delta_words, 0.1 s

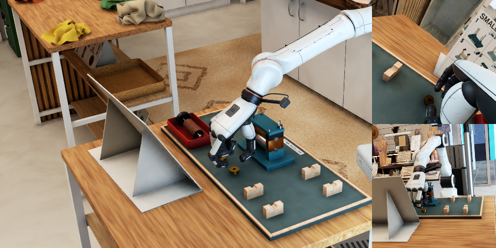R 67 953 1556, 0 100 -1, -90 0 -43, 21, tips 24 37 154, 24 96 156, 9 61 105, -14 57 94, -30 55 84. Camera 994, -4 46 89, 100 8 0

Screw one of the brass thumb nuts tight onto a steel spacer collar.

R left 1 down 14 open 1t500499500i500500500m500500500r500500500l500501499
